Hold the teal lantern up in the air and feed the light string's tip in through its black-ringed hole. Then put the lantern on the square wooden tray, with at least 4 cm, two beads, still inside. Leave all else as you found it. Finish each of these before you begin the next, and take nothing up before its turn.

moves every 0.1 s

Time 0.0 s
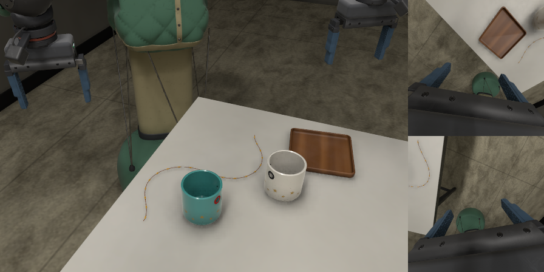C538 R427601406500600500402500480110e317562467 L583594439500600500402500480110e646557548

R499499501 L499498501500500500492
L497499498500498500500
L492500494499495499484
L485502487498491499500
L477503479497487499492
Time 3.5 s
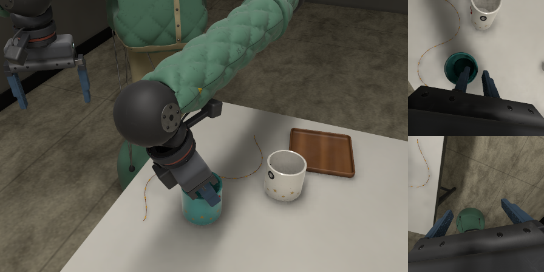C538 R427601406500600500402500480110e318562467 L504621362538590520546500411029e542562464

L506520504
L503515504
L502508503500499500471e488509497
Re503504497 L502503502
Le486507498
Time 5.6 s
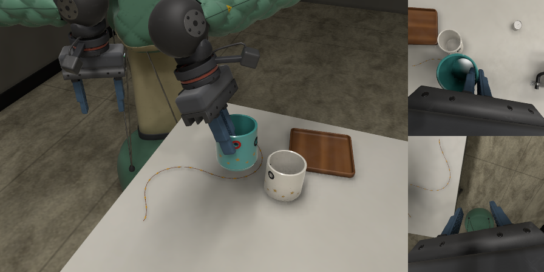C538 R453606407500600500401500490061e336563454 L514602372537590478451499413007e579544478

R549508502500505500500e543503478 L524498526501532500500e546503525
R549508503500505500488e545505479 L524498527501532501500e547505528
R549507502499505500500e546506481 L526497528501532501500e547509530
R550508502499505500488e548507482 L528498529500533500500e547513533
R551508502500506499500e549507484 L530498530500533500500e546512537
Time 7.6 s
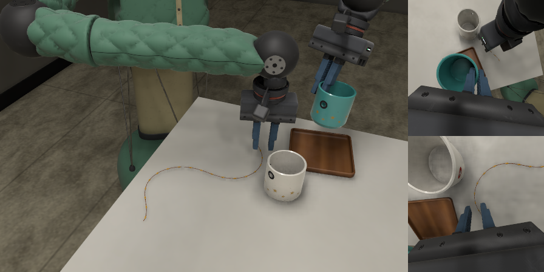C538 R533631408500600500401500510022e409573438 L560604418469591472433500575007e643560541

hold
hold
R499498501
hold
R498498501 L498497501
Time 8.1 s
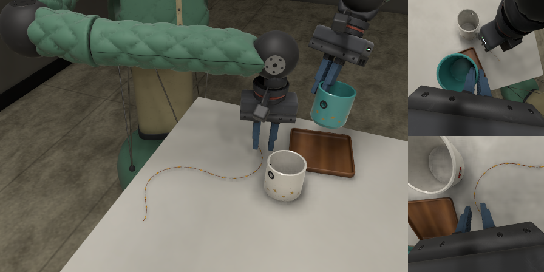C538 R533631408500600500401500510022e409573438 L560604418468591472434500575007e643560542

R497497502 L497496501
hold
hold
hold
R500501501500500500495 L499498501500500499500
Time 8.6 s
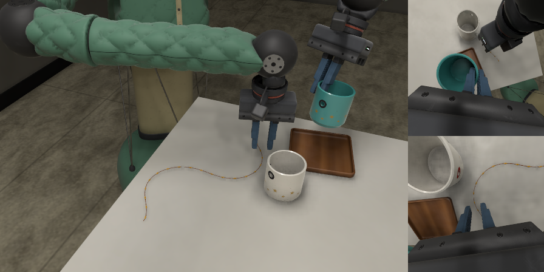C538 R532631408500600500401500510022e409572438 L560603418468591472433500575007e643560542

R500503500500500500492 L499498501501500498500
R500506500 L499498501501500497500
R499509500 L499498501501500496500
R500511500 L499498501502500496500
R500511500 L499497500502500496500
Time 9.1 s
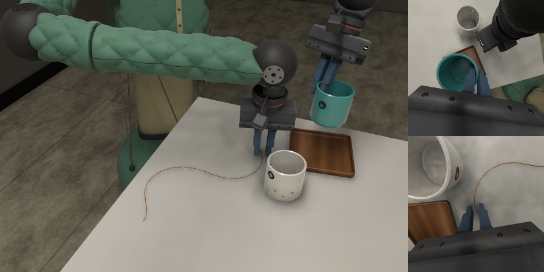C538 R533637408500600500401500510014e409575438 L560604418474593475434501575007e642559539

R500508501 L499498501501500497500
R499505501 L499498501501500498500
hold
R498500501 L498497501500500499500
hold
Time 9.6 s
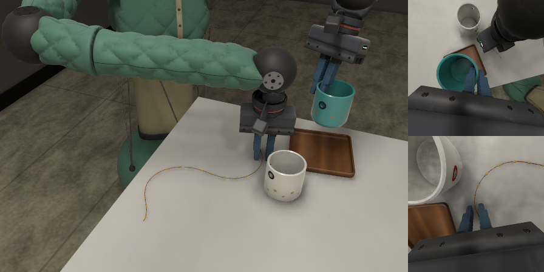C538 R533639408500600500401500510014e410577438 L560604418476594476434502575007e641558538

R499499501500499499486 L499498501
hold
R499499501500500500500
hold
hold
hold
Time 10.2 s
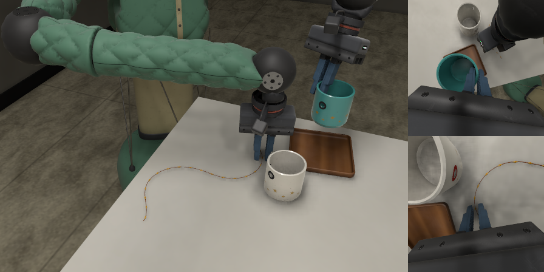C538 R533639408500600500400500510001e409577438 L560604418476594476434502575007e641558538

hold
hold
R499498500
R499496500
R499493501500501500500
R499486501501504499500
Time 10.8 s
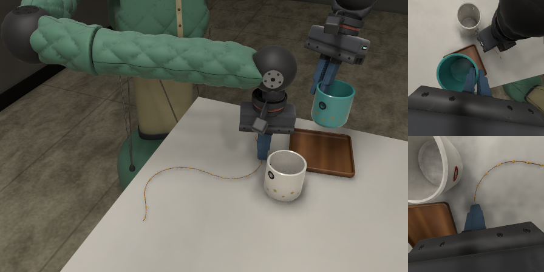C538 R533638408500600500401500511000e409576438 L560604418476594476434502575007e641558538

R500479500502508499500
R500471498502513498500
R500466497503518497500
R500464495505522496500
R501466494505524496500
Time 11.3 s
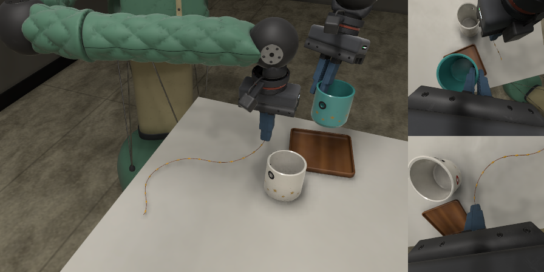C538 R534621406506600506409503542000e408571438 L560604418476594476434502575007e641558538

R501471490505525496500
R502477487505525496500
R502482485505525496500e505498501
R502485483505525496500 Le498502495
R503487482505524496500
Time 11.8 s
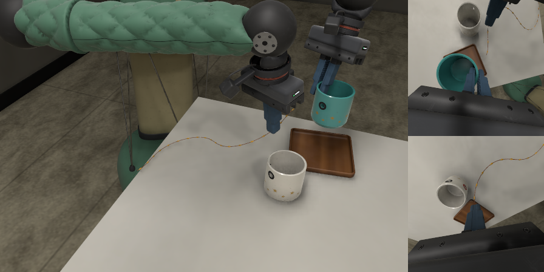C538 R535611397517598510439502579000e407567438 L560604418476594476434502575007e641558538

R503488483504523496500
R504492488503519496500
R506493494503514497500
R507495500502509498500
R506496504500504499500
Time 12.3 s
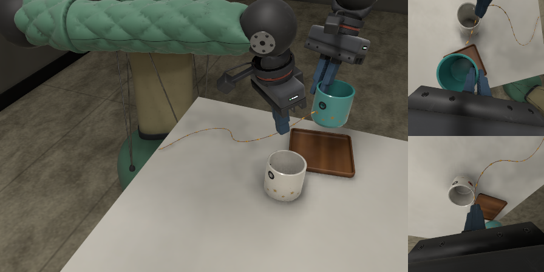C538 R539608393525596510464500593000e409567438 L560604418476594476434502575007e641558538

R505497505
R503498504
hold
hold
hold
R499498501500501500500
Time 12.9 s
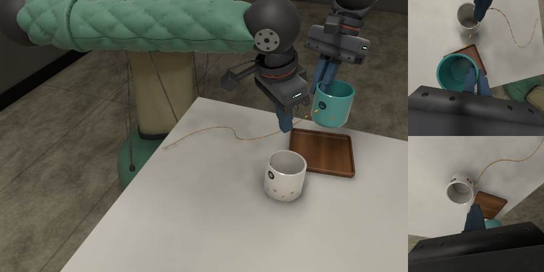C538 R540608394525596509464500593000e409567438 L560604418476594476434502575007e641558538

hold
L500497502
hold
hold
hold
R499498502
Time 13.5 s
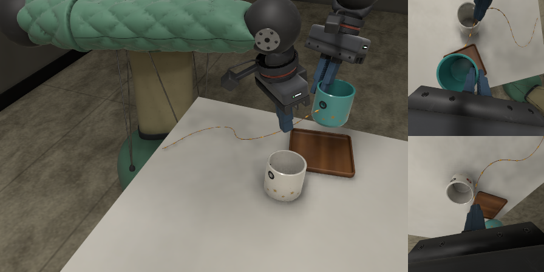C538 R540608394525596509465500594000e410567438 L560604418476594476434502575007e641558538

R500497504
R501497505
R501497506
R502497506 L499498501
R503497506
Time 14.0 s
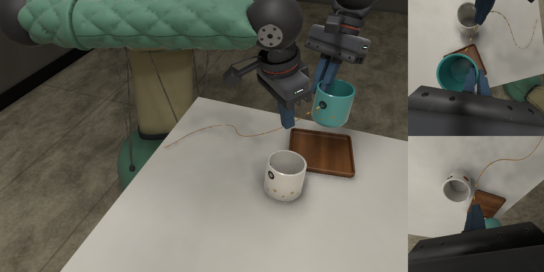C538 R542607396525596509465500594000e410566438 L560604418476594476434502575007e641558538

R504497506
R504497505
R505496504
R505496503
R506497504500499499500
